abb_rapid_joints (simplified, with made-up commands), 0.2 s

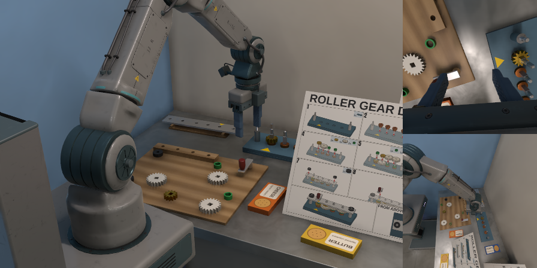R joints -11 41 -13 94 12 47 89, 612 15 114, 0 0 -100, 99 -11 0, 69. Torso joints 595. Base. Camera -538 -693 765, 72 54 -44, 58 -81 -5
MoveAbsJ [-10.9,40.7,-13.3,93.9,11.9,46.7,88.7], v10, fine, tool0;
g_MoveTo 69.0;
Set_torso [595.2];
Set_base [0.0,0.0,0.0];

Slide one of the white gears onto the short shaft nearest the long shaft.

MoveAbsJ [-12.7,35.2,-13.3,105.8,11.9,40.5,88.1], v300, fine, tool0;
